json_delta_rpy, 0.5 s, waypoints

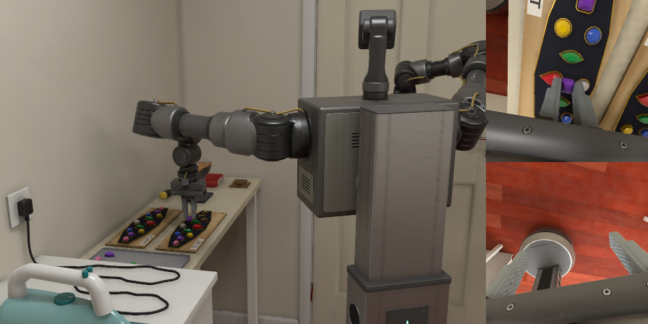R 514 -319 223, 0 0 -100, 0 -100 0, 110. L 515 433 61, 0 0 -100, 41 91 0, 17. Base. Camera -1220 582 679, 95 -18 -24, -19 -98 -2

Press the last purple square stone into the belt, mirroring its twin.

{"right": {"position": {"x": -0.1, "y": -0.5, "z": 0.1}}, "left": {"position": {"x": 96.1, "y": -44.8, "z": -1.5}, "rotation": {"roll": 0.3, "pitch": -0.2, "yaw": 0.5}, "grip": 0.00}, "base": {"forward": 0.1, "left": 0.0, "turn_left": 0.0}}
